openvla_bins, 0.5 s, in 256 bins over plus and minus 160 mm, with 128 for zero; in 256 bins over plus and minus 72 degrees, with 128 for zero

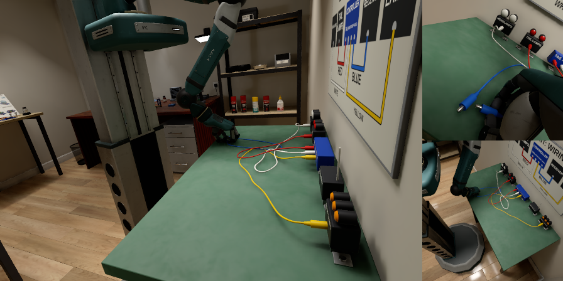R 65 12 854, 20 83 52, 93 0 -36, 2, tips 17 35 105, 18 60 107, 7 44 68. Base. Camera 298, -12 -94 -33

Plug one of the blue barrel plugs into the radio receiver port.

132 128 128 156 158 125 5 128 128 128 128 129 128 128 128 130 128 128 128
